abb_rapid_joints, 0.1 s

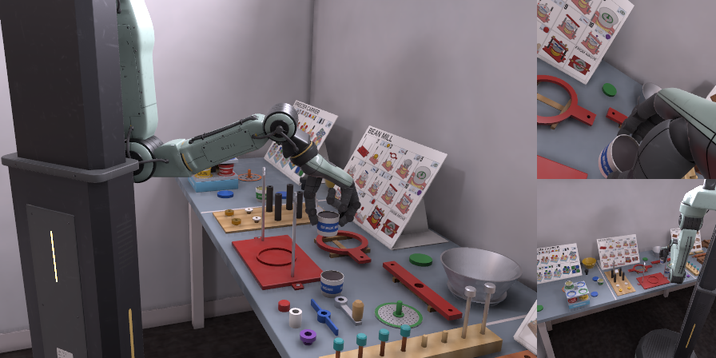R joints 75 -4 118 11 -78 -19, 253 -414 164, -1 -1 -100, 57 -82 0, 44, tips 20 22 149, 31 85 150, 8 85 150, -13 51 67. Torso joints 786. Base. Camera -830 -785 600, 86 42 -29, 45 -90 2
MoveAbsJ [74.7,-4.3,117.9,11.3,-78.4,-18.5], vmax, fine, tool0;
g_MoveTo 43.8;
Set_thumb [19.7,21.8,148.8];
Set_index [31.3,84.7,150.3];
Set_middle [8.1,84.8,150.1];
Set_ring [-13.4,51.4,67.3];
Set_torso [785.8];
Set_base [0.0,0.0,0.0];

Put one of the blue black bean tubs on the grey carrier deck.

MoveAbsJ [66.5,-6.0,120.8,7.3,-78.4,-11.3], vmax, fine, tool0;
g_MoveTo 29.0;
Set_thumb [20.4,36.2,146.7];
Set_index [29.6,78.9,149.1];
Set_middle [7.9,76.8,147.7];
Set_ring [-13.3,50.6,67.8];
